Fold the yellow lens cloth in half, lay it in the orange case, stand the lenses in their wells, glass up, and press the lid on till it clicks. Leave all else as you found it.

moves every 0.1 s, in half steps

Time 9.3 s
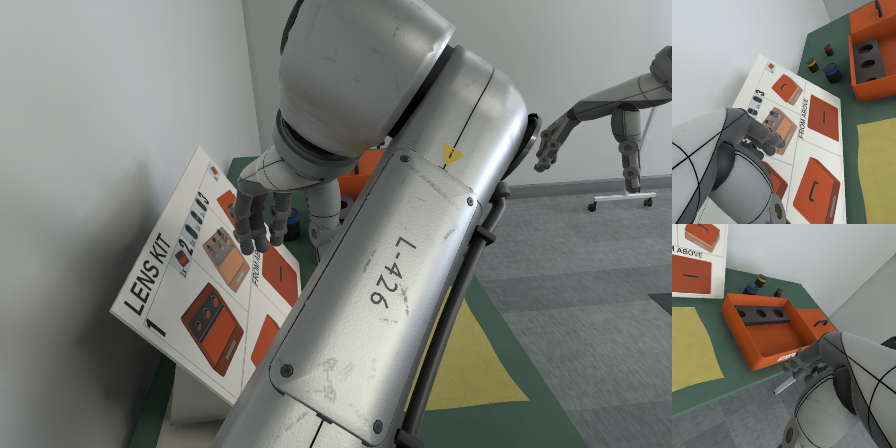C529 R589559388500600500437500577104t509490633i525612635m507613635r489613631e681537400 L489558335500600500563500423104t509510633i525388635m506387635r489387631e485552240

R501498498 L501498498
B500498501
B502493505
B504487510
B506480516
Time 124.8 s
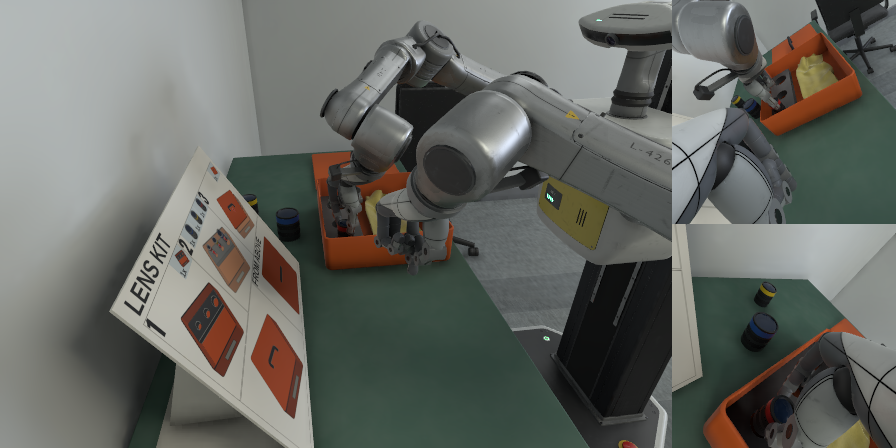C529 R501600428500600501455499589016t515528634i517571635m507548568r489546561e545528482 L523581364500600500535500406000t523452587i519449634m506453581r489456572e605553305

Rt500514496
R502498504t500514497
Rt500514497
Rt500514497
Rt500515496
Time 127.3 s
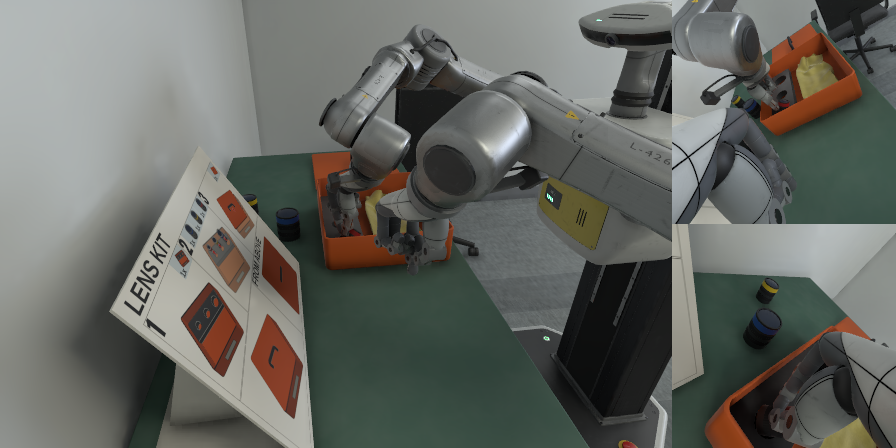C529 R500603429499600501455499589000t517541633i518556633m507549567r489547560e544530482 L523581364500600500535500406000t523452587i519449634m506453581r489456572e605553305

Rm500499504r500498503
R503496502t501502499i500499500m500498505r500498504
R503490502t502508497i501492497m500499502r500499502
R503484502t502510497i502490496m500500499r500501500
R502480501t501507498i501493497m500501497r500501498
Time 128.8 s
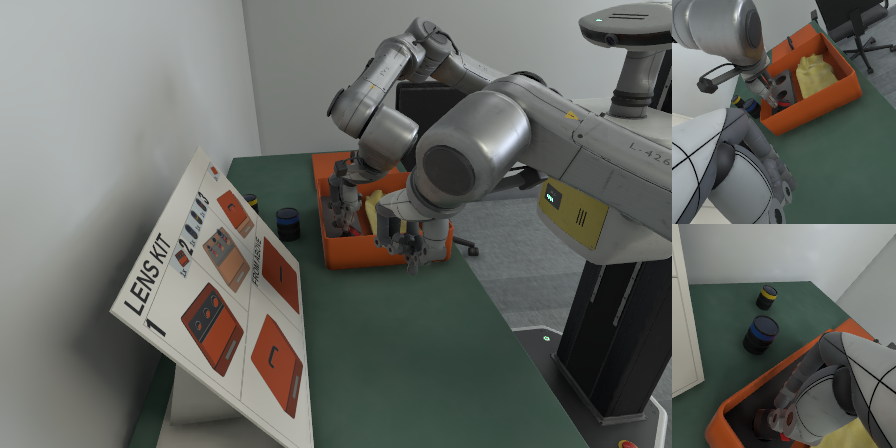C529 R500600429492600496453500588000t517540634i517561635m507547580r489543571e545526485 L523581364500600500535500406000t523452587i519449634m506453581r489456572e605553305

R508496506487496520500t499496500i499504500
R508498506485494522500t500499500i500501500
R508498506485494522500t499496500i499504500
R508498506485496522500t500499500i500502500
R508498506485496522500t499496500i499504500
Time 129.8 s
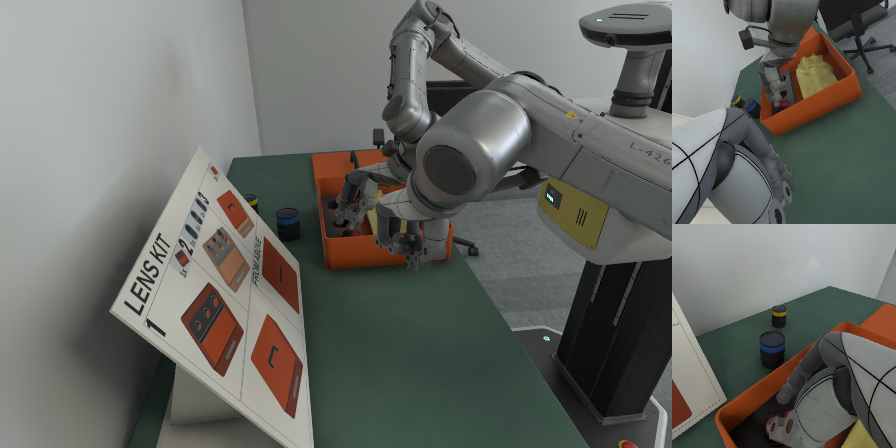C529 R502599430456585469445502583009t516532634i516568635m507547580r489543571e548518498 L523581364500600500535500406000t523452587i519449634m506453581r489456572e605553305

R507502508487496523500t500496500i500504500
R508506509487496520500t499494500i500507500
R511512509489496517500t499491500i500510500
R513518510490496515500t498490500i499511500
R514520511492498514500
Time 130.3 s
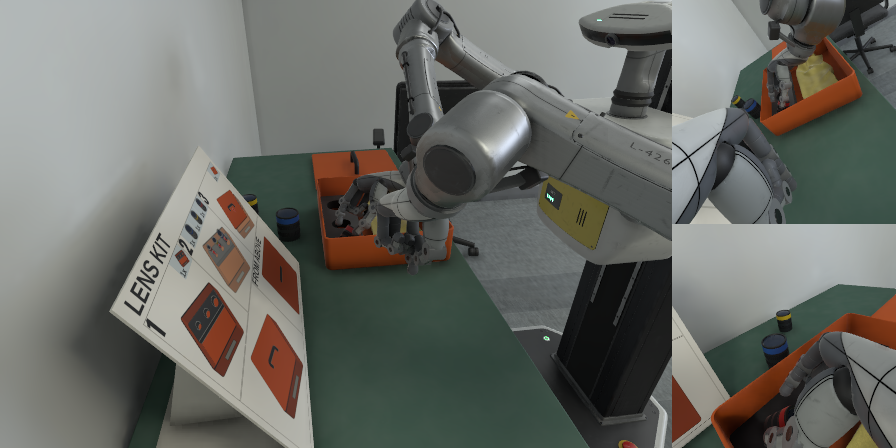C529 R503602431445572459441501581025t514522634i516580635m507547580r489543571e548517499 L523581364500600500535500406000t523452587i519449634m506453581r489456572e605553305

R514520511492498514500i500504500e497506488
R513516510494498511500
R511512506495498509500
R506508505
R503502502499500502500
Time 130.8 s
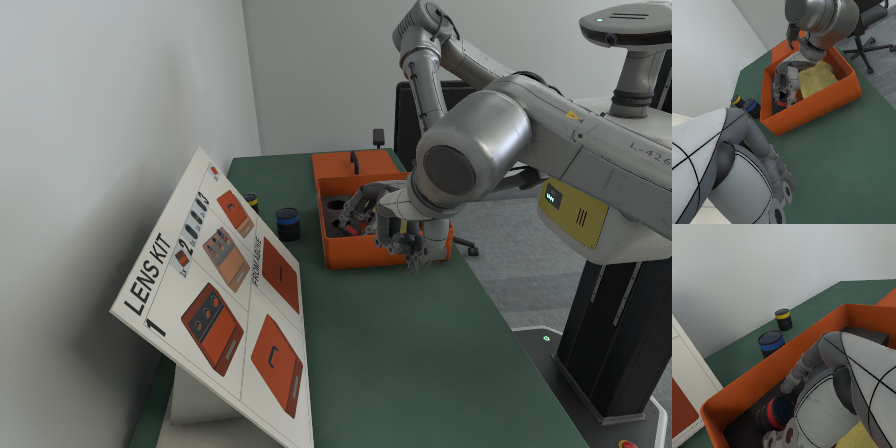C529 R505606432440566455440500580029t513520634i516582635m507547580r489543571e548518497 L523581364500600500535500406000t523452587i519449634m506453581r489456572e605553305

hold
hold
Rt501502500
Rt501506500i500496500
Rt501506500
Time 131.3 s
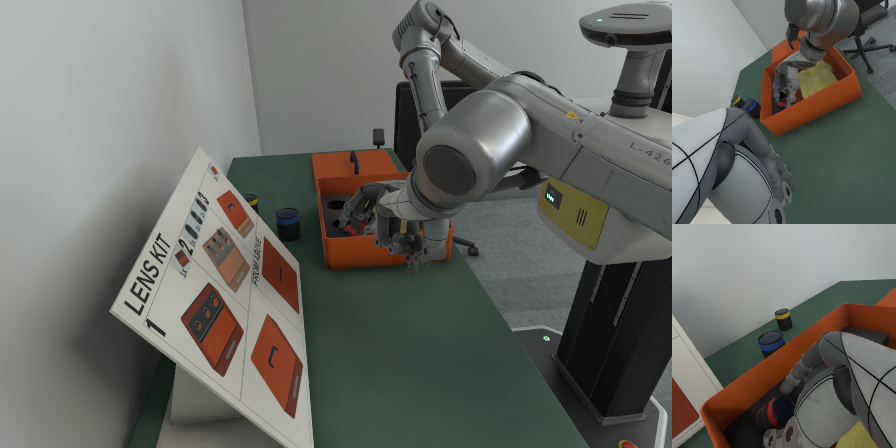C529 R505605432440566455440500580024t514523634i516580635m507547580r489543571e548518497 L523581364500600500535500406000t523452587i519449634m506453581r489456572e605553305

Rt501505500i500496500
Rt501504500i500496500
Rt501504500i500496500
Rt501504500i500496500
Rt501504500i500496500
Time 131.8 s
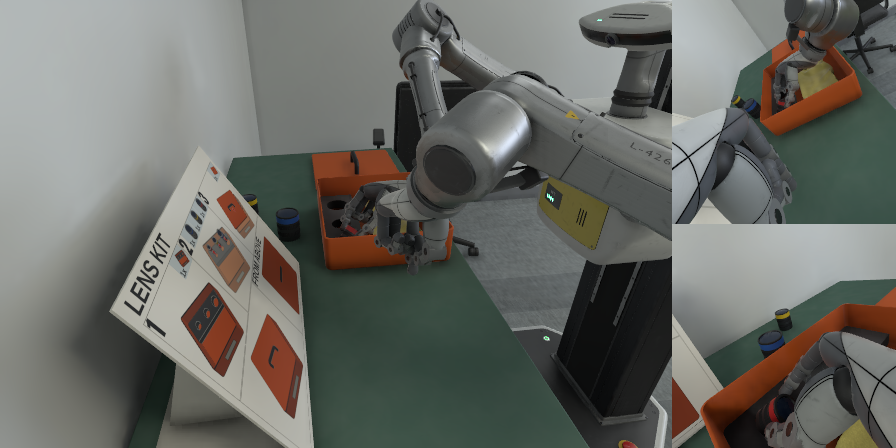C529 R505605432440566455440500580016t515529634i517575635m507547580r489543571e548518497 L523581364500600500535500406000t523452587i519449634m506453581r489456572e605553305

Rt500499500i500495500
Rt500503499i500497499
Rt501509498i501492498m500500498r500501498
Rt501516496i501488497m500500496r500500497
Rt501515496r500500497
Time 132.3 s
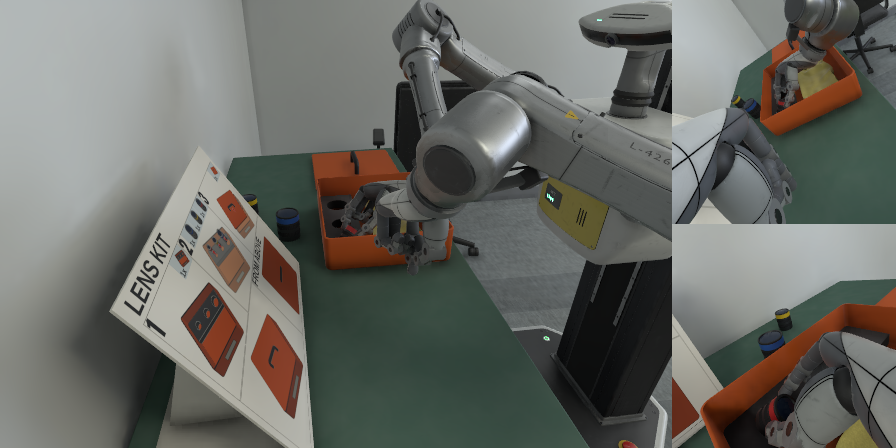C529 R505605432440566455440500580014t515530634i517573635m507547577r489543569e548518497 L523581364500600500535500406000t523452587i519449634m506453581r489456572e605553305

Rt501515496i501487497m500500497r500500497
R502498504t501514496i502486496m500500497r500500497
Rt501514496m500500497r500500497
Rt501514496m500500497r500500497
Rt501514497m500500497r500501497
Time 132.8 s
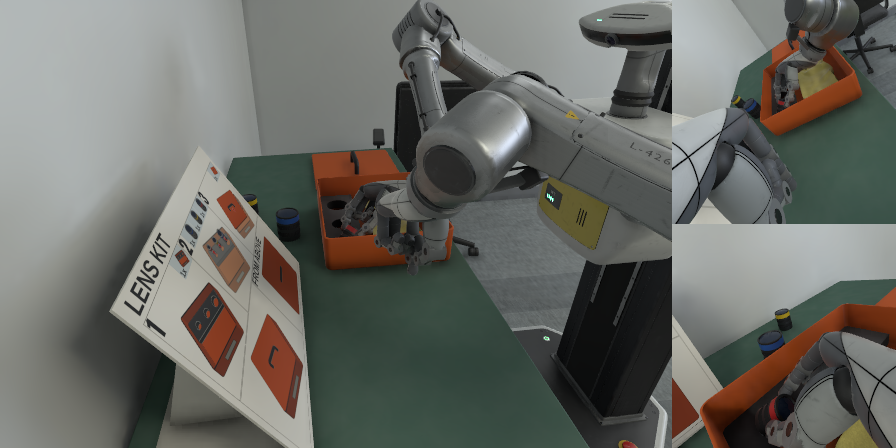C529 R505605432440566455440500580014t515530634i517573635m507547573r489544565e548518497 L523581364500600500535500406000t523452587i519449634m506453581r489456572e605553305

R503496502t501514497m500500497r500501497
R503490502t501514497m500500497r500501497
R503482502t501515496m500501497r500501498
R502476504t501515496
R500474503504500495500t501515496r500502499
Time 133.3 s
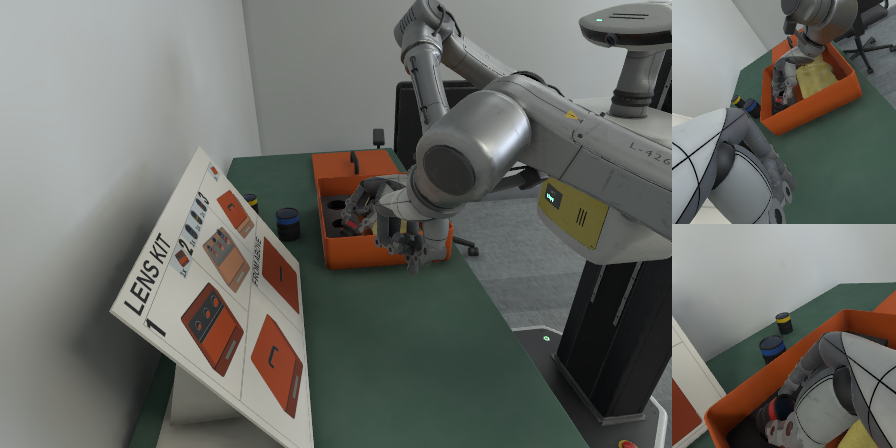C529 R505602433440566455440500580014t515530634i517573635m507548568r489545561e549516498 L523581364500600500534500406000t523452587i519449634m506453581r489456572e605553305

R500474500509500489500t501514496m500501499
R495476496514500483500t501514496
R492480494519500477500t501514496
R491484493521500471500t501514496
R489484491521500471500t501514496
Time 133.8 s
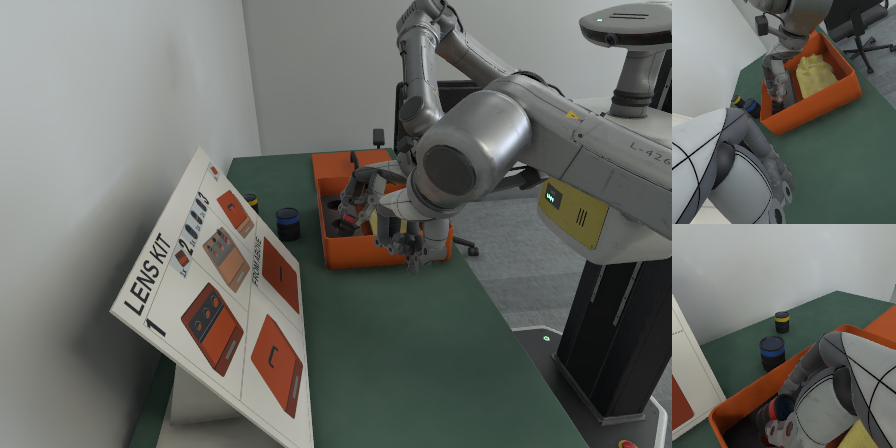C529 R504598431455583467440500580014t515530634i517573635m507549567r489547560e550514500 L523581364499600500535500406000t523452587i519449634m506453581r489456572e605553305

R491488493521500471500t501514496
R491492493522500472500t501514496
R491494493524498470500t501514496
R491496493521498471500t501514497
R489498494521500471500t501514497
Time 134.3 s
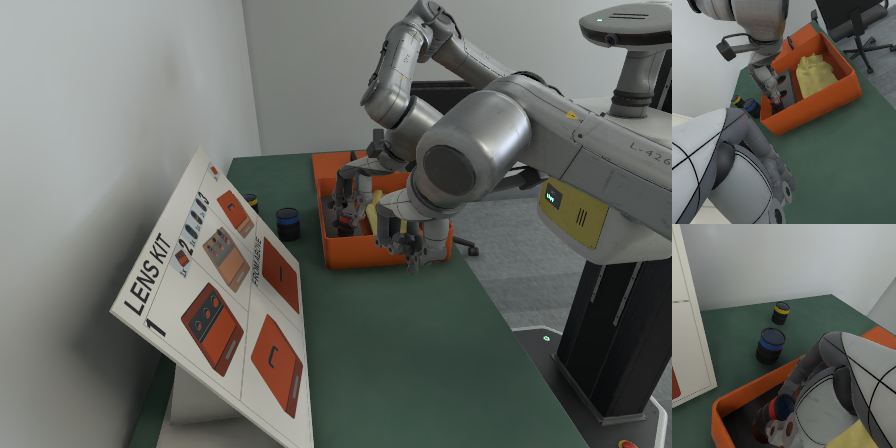C529 R502597430481597485440500580015t515530634i517573635m507549567r489547560e548518495 L523581364499600500535500406000t523452587i519449634m506453581r489456572e605553305

R489500494522500472500t501514497
R492502494520500475500t501515496
R497504495516500480500t501515496
R498506499510500487500t500515496
R500506500t500514496
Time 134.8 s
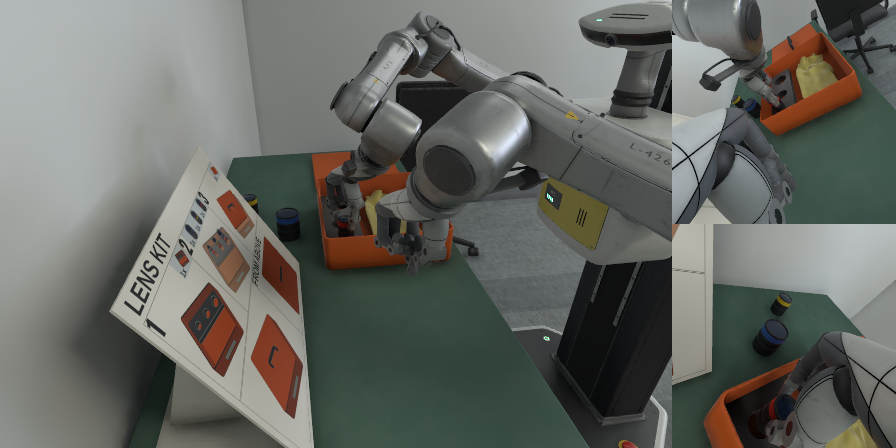C529 R501599429500600500440500580015t515530634i517573635m507549567r489547560e546524486 L523581364500600500535500406000t523452587i519449634m506453581r489456572e605553305

R500504503t500514496
R500500503500500500500t500514496
Rt500514496
Rt500514496
Rt500514496
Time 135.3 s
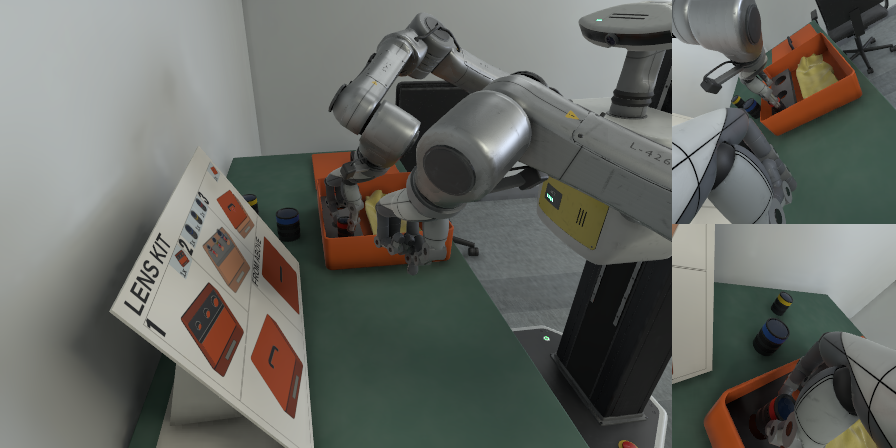C529 R501599429500600500440500580015t515530634i517573635m507549567r489547560e546525486 L523581364500600500535500406000t523452587i519449634m506453581r489456572e605553305

R503498502t500514496
R503500502t500514496
R503504500t500514496
R501508498t500514496
R501508498t500514496
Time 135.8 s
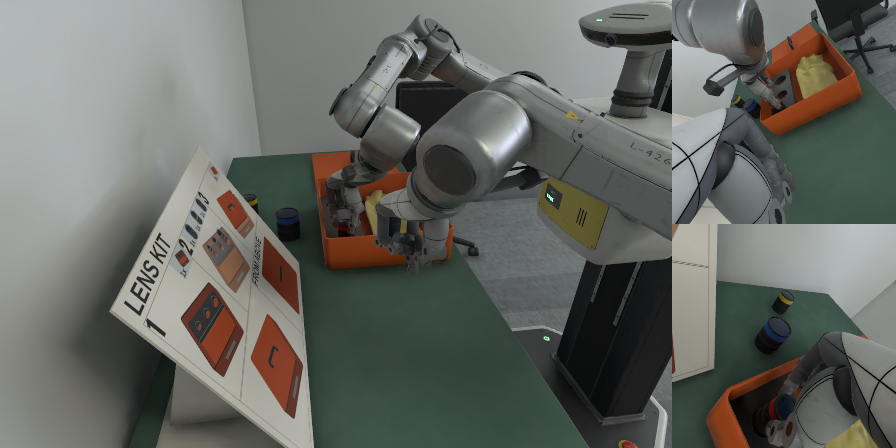C529 R501601428500600500440500580015t515530634i517573635m507549567r489547560e546525485 L523581364500600500535500406000t523452587i519449634m506453581r489456572e605553305

R502508501t500514496
R502506504t500514496
R502504504t500514496
R502502501t500514496
R502504501t500514496
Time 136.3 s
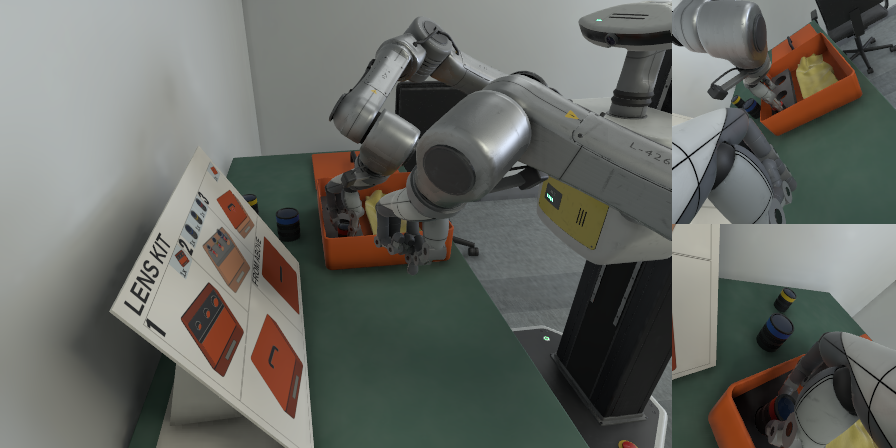C529 R501603428500600500440500580015t515530634i517573635m507549567r489547560e545526485 L523581364500600500535500406000t523452587i519449634m506453581r489456572e605553305

R502506501t500514497
R503508502t500514497
R503510502t500514496
R500510503t500515496i502487497
R500510503t500515496
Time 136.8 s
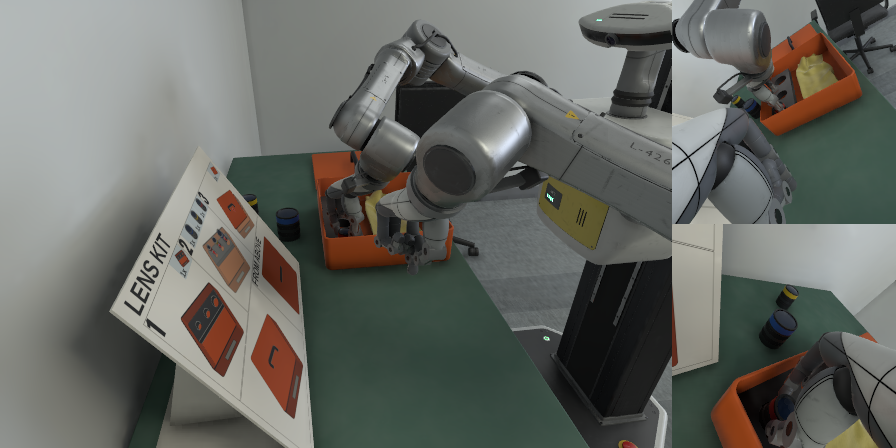C529 R501606428500600500440500580014t515530634i517573635m507549567r489547560e545528485 L523581364500600500535500406000t523452587i519449634m506453581r489456572e605553305

R502508501t500514496
R503508502t499514496
R503508502t499514496
Rt499514496
R502498501t499514496
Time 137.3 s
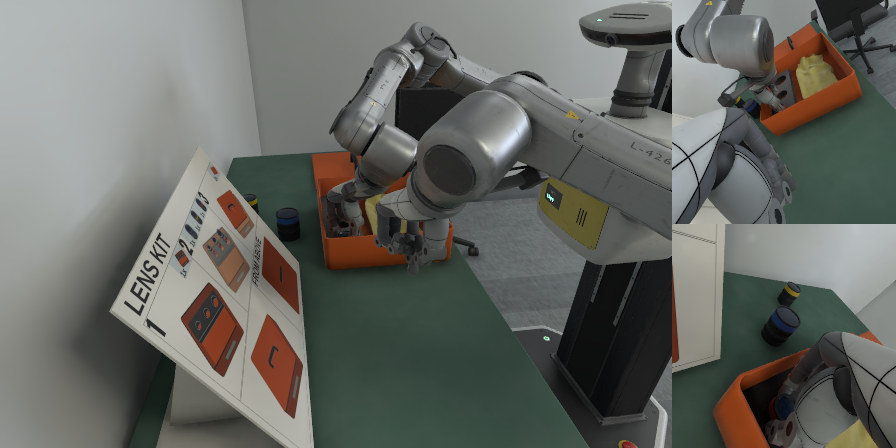C529 R501607428500600500440500580014t515531634i517573635m507549567r489547560e544529485 L523581364499600500535500406000t523452587i519449634m506453581r489456572e605553305

Rt499514496
Rt499514496
Rt499514496
Rt499514496
Rt499514496
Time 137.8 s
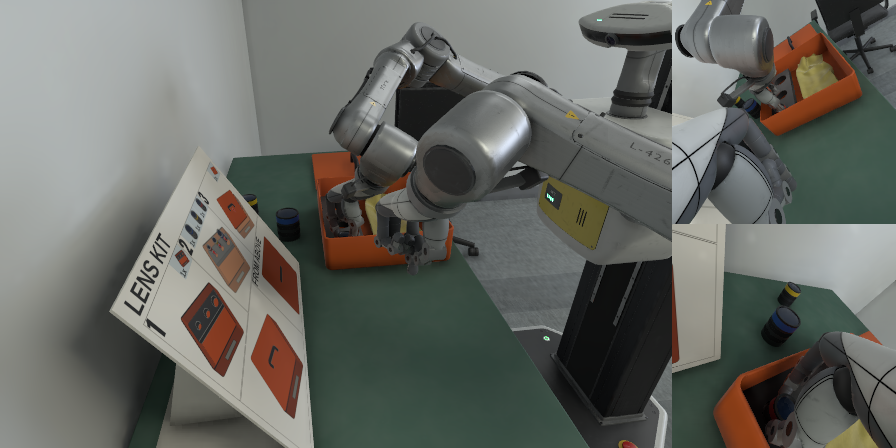C529 R501607428500600500440500580014t515531634i517573635m507549567r489547560e544529484 L523581364500600500535500406000t523452587i519449634m506453581r489456572e605553305

R502498504t499513497
Rt500506499i501494499
Rt500500499i500501500
Rt500500499
Rt500499500i500501500
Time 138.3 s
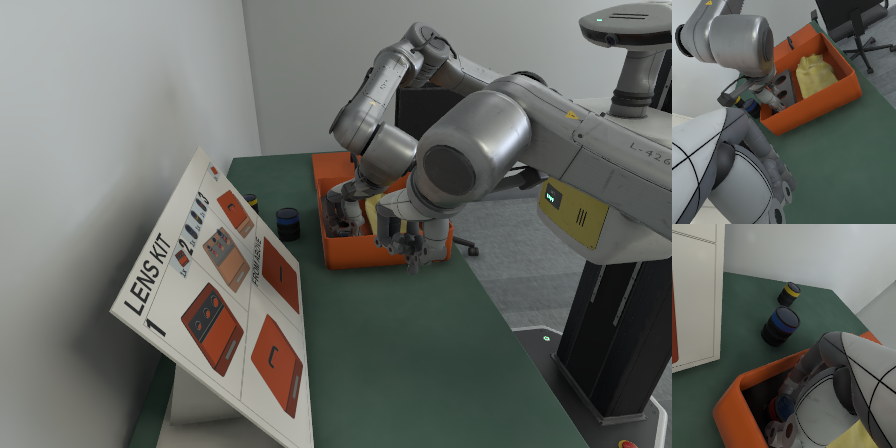C529 R501607428500600500440500580017t515529634i517575636m507549567r489547560e544529485 L523581364500600500535500406000t523452587i519449634m506453581r489456572e605553305

hold
Rt500499500i500501500
Rt499495500i500505500m500500501r500499501
Rt499493500m500499506r500498505
Rt499495500i499503500m500498508r500499506
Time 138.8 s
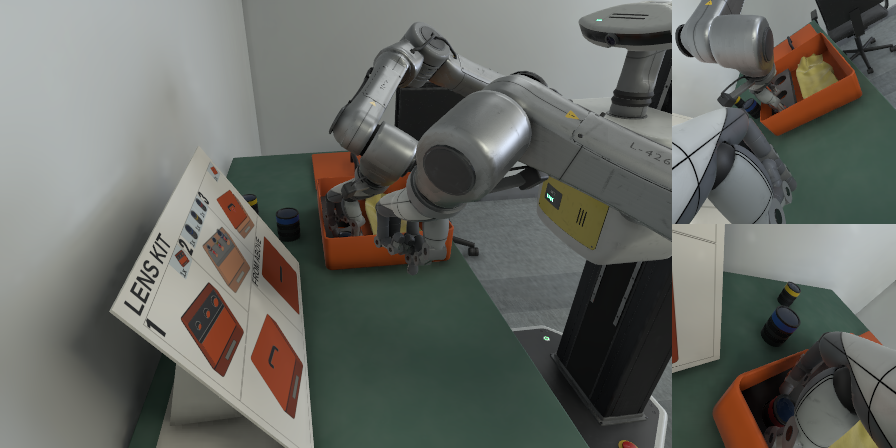C529 R501607428500600500440500580025t514523634i517579636m507548571r489545563e544529485 L523581364500600500535500406000t523452587i519449634m506453581r489456572e605553305

Rm500498508r500499506
R502488501m499500506r500499505
R502474501m499500505r500498505
R499456504
R495442509500498500500m500500502
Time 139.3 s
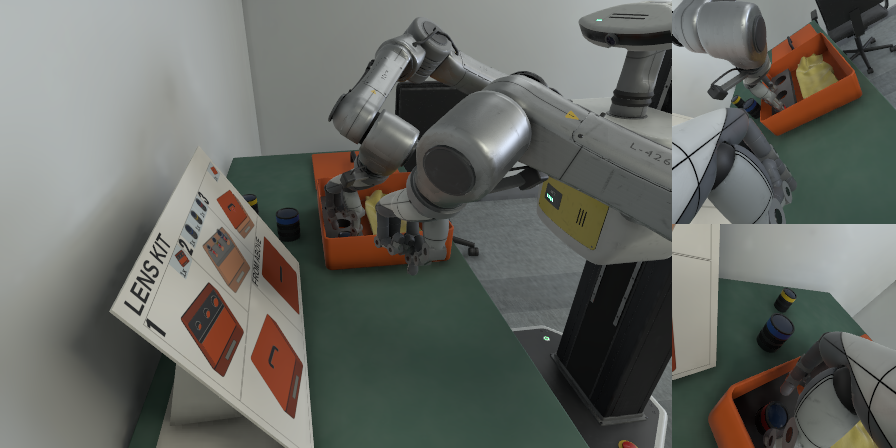C529 R500603428500600500440500580025t514522634i516580636m506547579r489543571e545526485 L523581364500600500535500406000t523452587i519449634m506453581r489456572e605553305

R482440519500494500500t500499500i500501500
R464452533500490500500i500500499
R442470551500486500500t500498500i500502500
R426484564500482500500t500499500i500501500
R417492569500480500500t500498500i500503500
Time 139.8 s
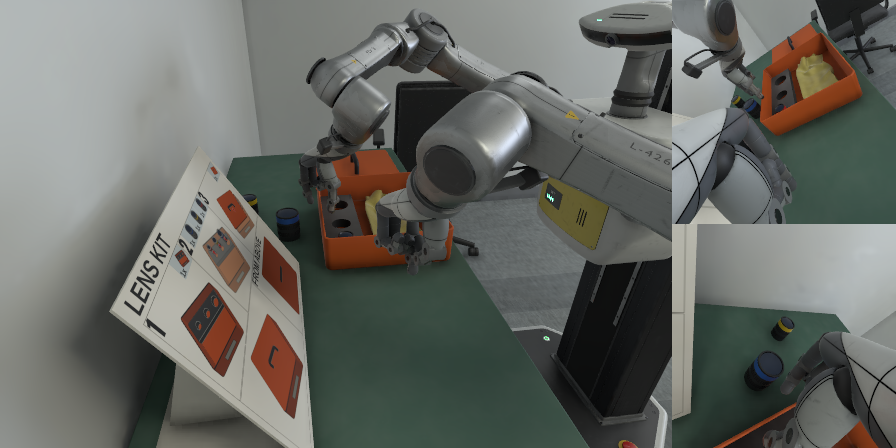C529 R486592440501600500431500572027t514521634i516581635m507547580r489543571e545523495 L523581364499600500535500406000t523452587i519449634m506453581r489456572e605553305

R415496571499480502500t500499500i500501500
R414496572499480502500t500497500i500502500
R414496572499478502500t500499500i499500500
R414496572499478502500t500497500i500502500
R414496572499480502500t500499500i500501500
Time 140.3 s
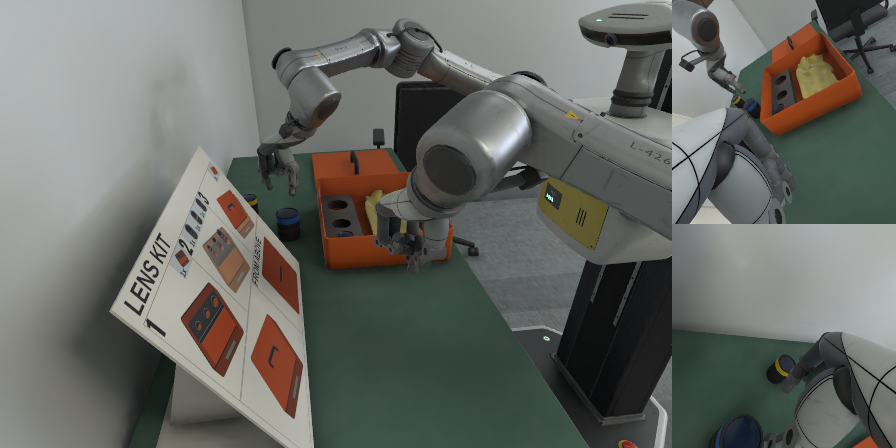C529 R465591457501600500419501559030t513518634i516583635m507547580r489543571e541528509 L523581364499600500535500406000t523452587i519449634m506453581r489456572e605553305

R414496572499480502500t499497500i500503500
R415498571500480503500t500499500i500501500
R426504564499482504500t500497500i500503500
R440514552498484503500
R459520536499490502500
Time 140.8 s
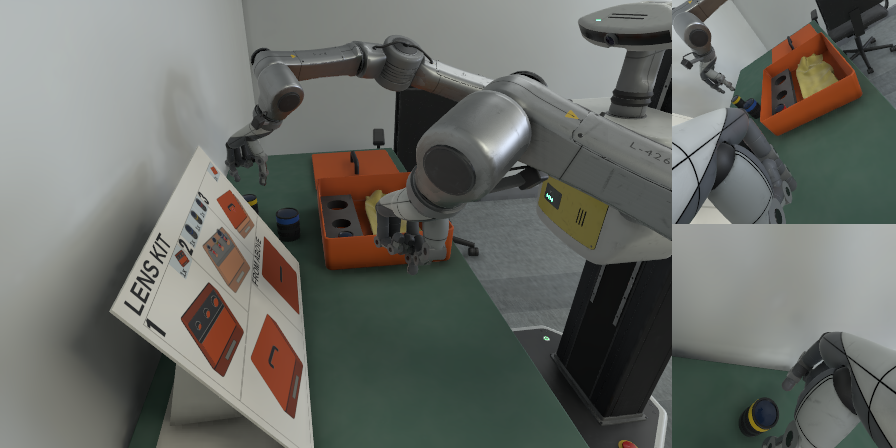C529 R444593475501600500410501543036t513515634i516587635m506547580r489543571e538537516 L523581364499600500535500406000t523452587i519449634m506453581r489456572e605553305

R478524521500494503500
R494518508
R500506503
R502500501
hold
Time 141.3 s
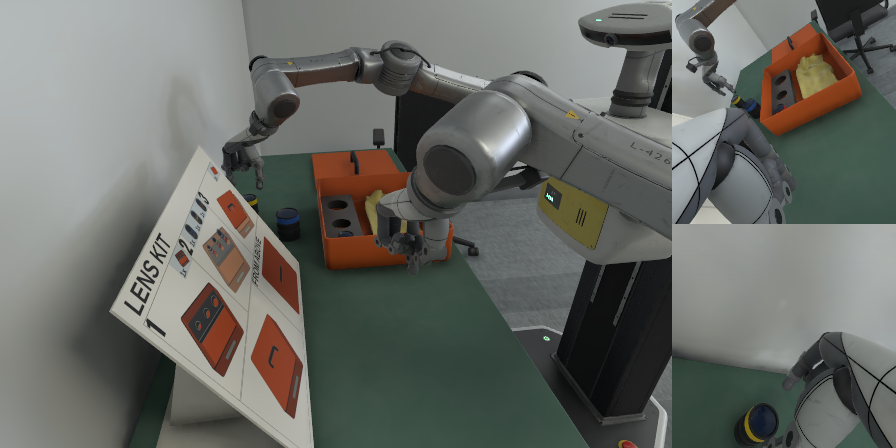C529 R442596476500600500409500542036t513515634i516587635m506547580r489543571e537540517 L523581364499600500535500406000t523452587i519449634m506453581r489456572e606553305

hold
hold
hold
R504498501
hold
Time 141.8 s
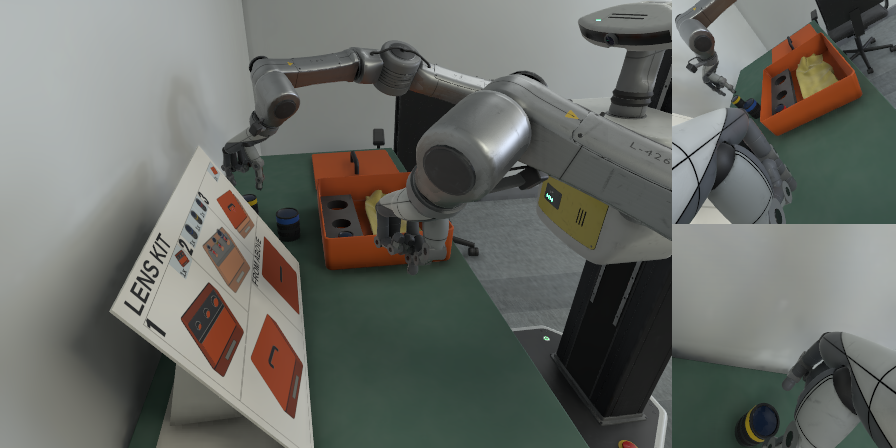C529 R442596476500600500409500542036t513515634i516587635m506547580r489543571e537540517 L523581364500600500535500406000t523452587i519449634m506453581r489456572e605553305

hold
R503500502t500501500
R503506502i500499500
R503514502t500502500i500498500
R503522502t500503500i500496500
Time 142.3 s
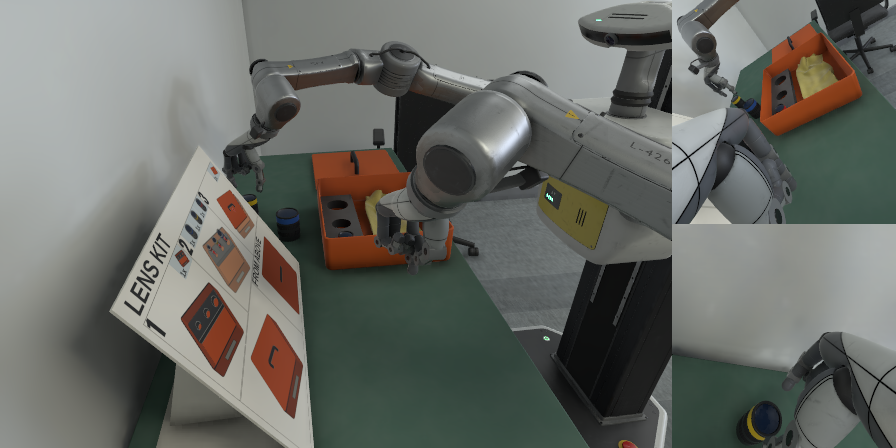C529 R442599476500600500409500542034t513516634i516586635m506547580r489543571e536540517 L523581364499600500535500406000t523452587i519449634m506453581r489456572e605553305

R504528501t500507499i500492499m500500498r500501498
R504530501497500500500t500501500i500499500m501500500r500501500
R502526501t500499500i500502500m500500501r500500501
R502522504m500500501
R502516501
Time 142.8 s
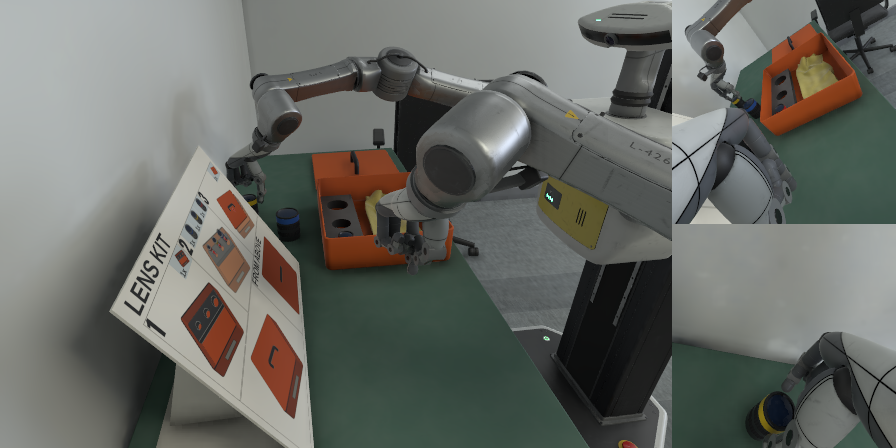C529 R442606476500600499409501542032t513517634i516584635m507547580r489543572e536543518 L523581364500600500535500406000t523452587i519449634m506453581r489456572e605553305

hold
hold
R503498502t500502500i500499500
Rt501505500i500495500
hold
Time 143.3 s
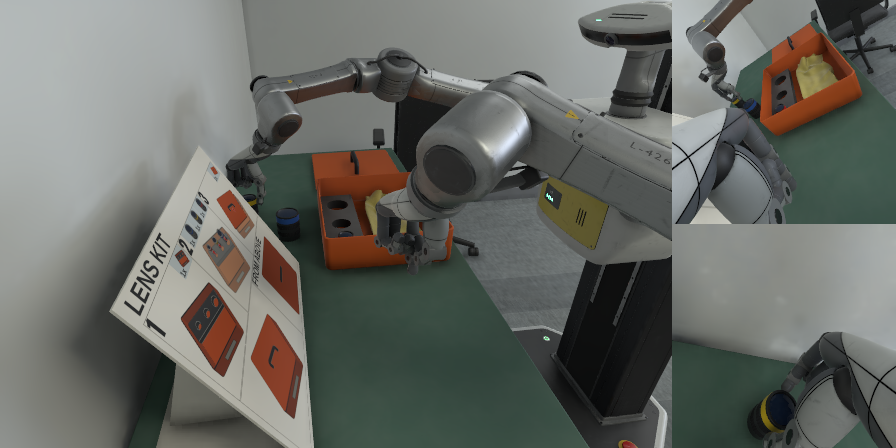C529 R442607476500600499409501542028t514520634i516582635m507547580r489543572e535544518 L523581364500600500535500406000t523452587i519449634m506453581r489456572e606553305

Ri500496500
Rt500503500i500496500
Ri500496500
Rt501503500i500496500
Rt500499500i500499500
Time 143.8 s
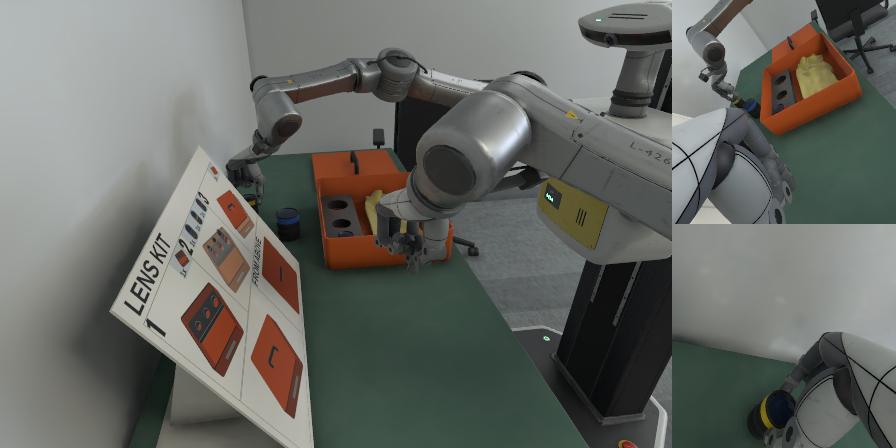C529 R442607476500600499409501542023t514523634i516578635m507547580r489543572e535544518 L523581364500600500535500406000t523452587i519449634m506453581r489456572e605553305

Rt500504499i500496499r500500499
Rt501510498i501490498m500500497r500500497
Rt501514497i502486497
Rt501513498m500500496r500500497
Rt501513498m500500497r500500497
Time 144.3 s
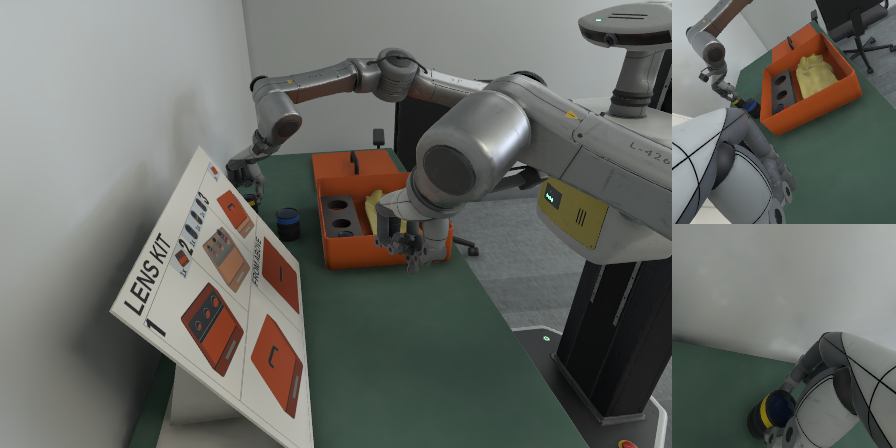C529 R442607476500600499409501542021t514524634i517576635m507547576r489543568e535544518 L523581364500600500535500406000t523452587i519449634m506453581r489456572e605553305

Rt501513497i501487497m500500497r500500497
Rt501513497m500500497r500500497
R503496502t501513497m500500497r500501497
R507484501t500513497m500500497r500501497
R511470499500504500500t501513497m500500497r500501497
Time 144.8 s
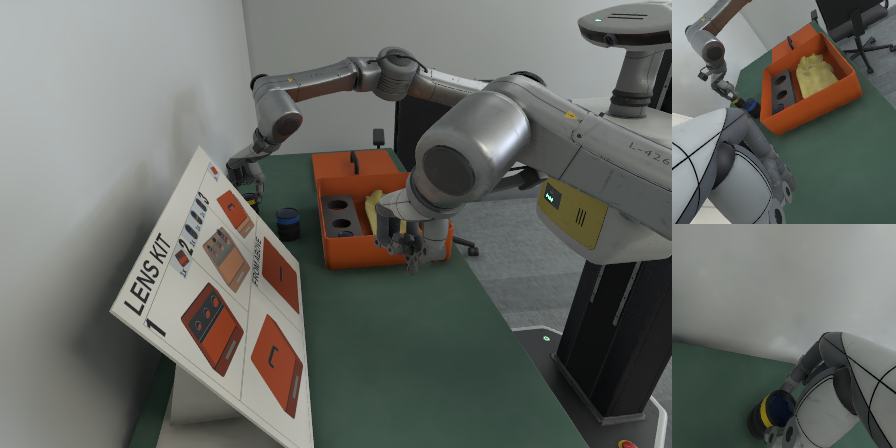C529 R443605476500600499409501542021t514525634i517576635m507547572r489544563e536543518 L523581364500600500535500406000t523452587i519449634m506453581r489456572e606553305

R527458491500510500500t501513497m500500497r500501497
R548452482500514500500t501513497m500501497
R570450474502520501500t501513497r500501498
R585454468500528500500t501513497r500502499e521444481
R593456464501532498500t501513497m500501499
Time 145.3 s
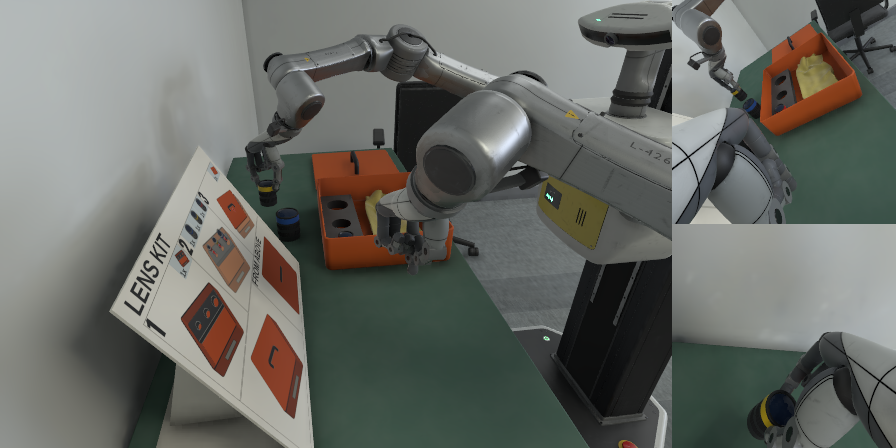C529 R458594469499600499419500558021t514525634i517576635m507548568r489546560e540531518 L523581364500600500535500406000t523452587i519449634m506453581r489456572e606553305

R596458464501532498500t501513497
R596460464501530498500t500513497
R596460464500530497500t500513497
R597458462501532496500t500513497
R594460462501532496500t500513497
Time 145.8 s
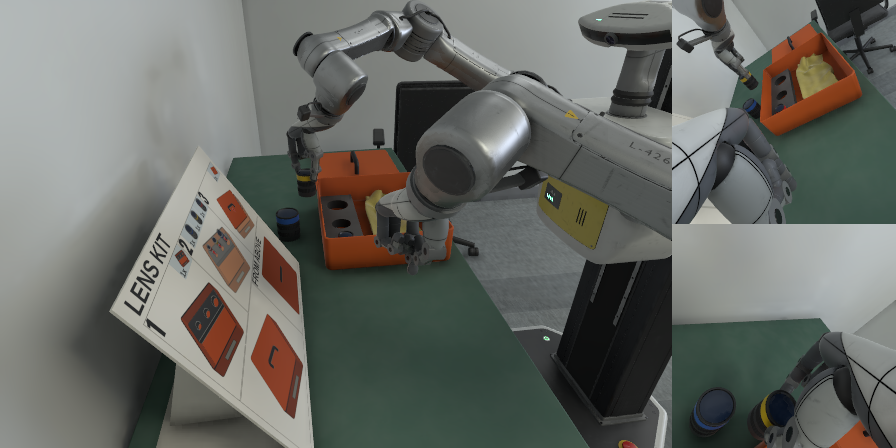C529 R483583459499600500438499578022t514525634i516576635m507549567r489547560e546519512 L523581364500600500534500406000t523452587i519449634m506453581r489456572e605553305

R590464464501530498500t500513497
R582472468501526498500t500513497
R564488477500520497500t500513497
R545508485500514497500t500513497
R523528493501508496500t500513497
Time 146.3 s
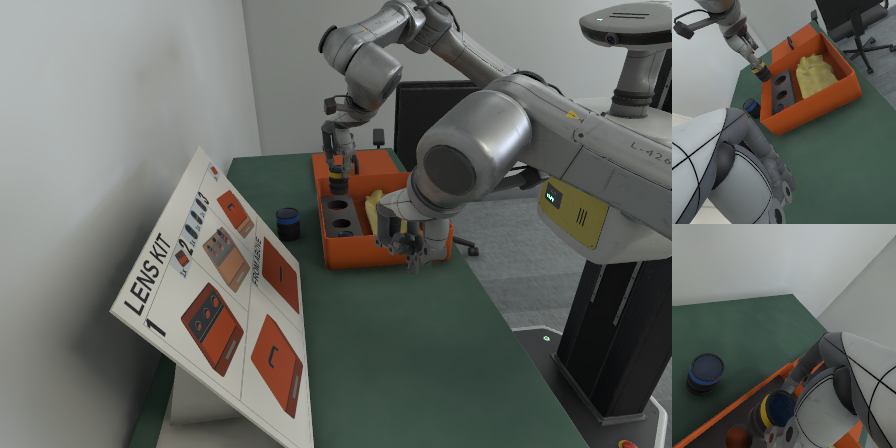C529 R499581451499600500453500588022t514525634i516576635m507549567r489547560e549514505 L523581364500600500535500406000t523452587i519449634m506453581r489456572e605553305

R508540499t500513497
R503546502t500513497
R503544502t500513497e489518491
R503542502t500513497
R502538501t500513497
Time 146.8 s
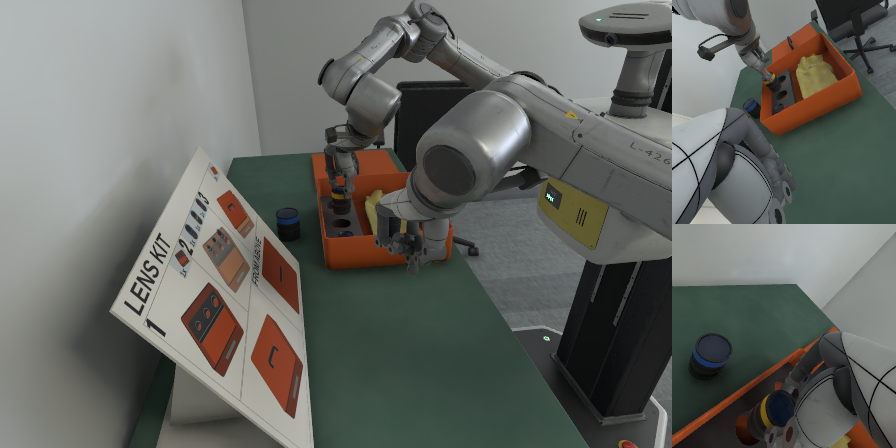C529 R499593451500600500454500589022t514525634i516576635m507549567r489547560e547519504 L523581364499600500535500406000t523452587i519449634m506453581r489456572e605553305

R502532501t500513497
R503522502t500513497
R503510502t500513497
Rt500513497
Rt500513497
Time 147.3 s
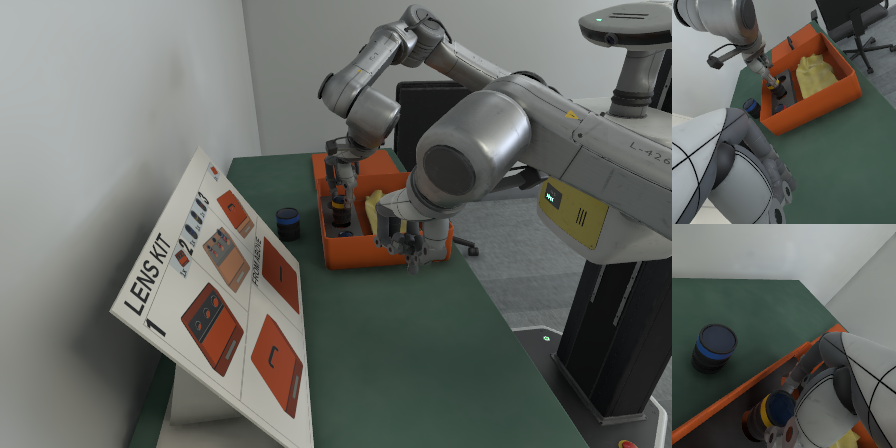C529 R499597451500600500454500589022t514525634i516576635m507549567r489547560e545521503 L523581364499600500535500406000t523452587i519449634m506453581r489456572e605553305

Rt500513497
Rt500513497
R500502503t500513497
R499504502t500513497
R499506502t500513497
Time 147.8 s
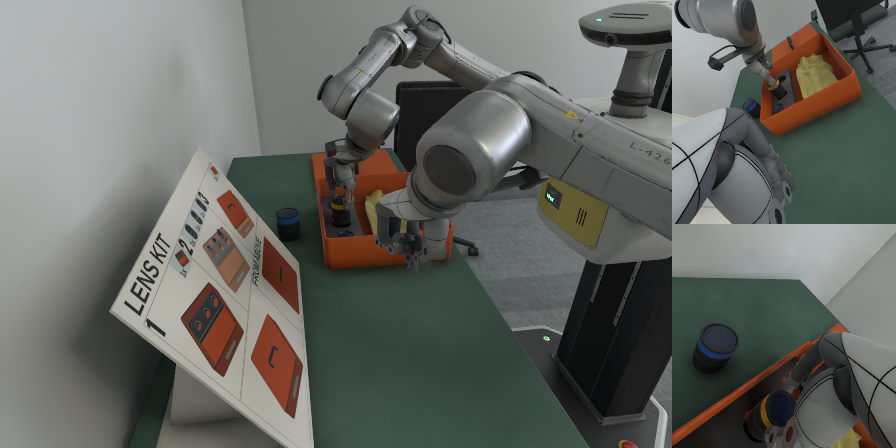C529 R499598451500600500454500589022t514525634i516576635m507549567r489547560e545522503 L523581364500600500535500406000t523452587i519449634m506453581r489456572e605553305

R502506501t500513497
R502506501t500513497
R502504501t500513497
R502504504t500513497
R502504504t500513497
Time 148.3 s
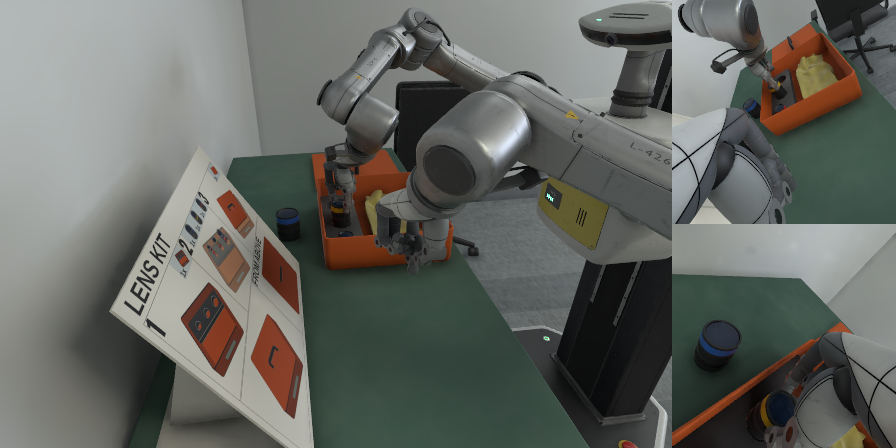C529 R499600451500600500454500589022t514525634i516576635m507549567r489547560e544523503 L523581364500600500535500406000t523452587i519449634m506453581r489456572e605553305

R503506502t500513497
R502508501t500513497
R502508501t500513497
R500508503t500513497
R502510504t500513497
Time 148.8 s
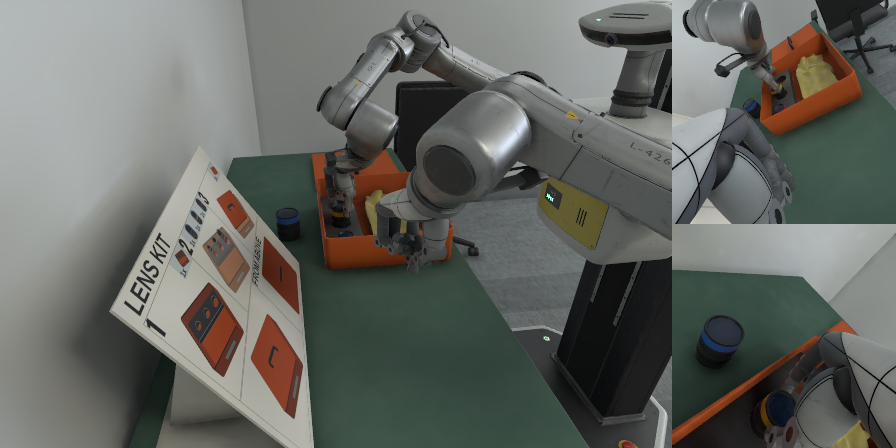C529 R499603451500600500454500589022t514525634i516576635m507549567r489547560e543524503 L523581364500600500535500406000t523452587i519449634m506453581r489456572e605553305

R503510502t500513497
R502508501t500513497
R502508501t500513497
Rt500513497
Rt500513497
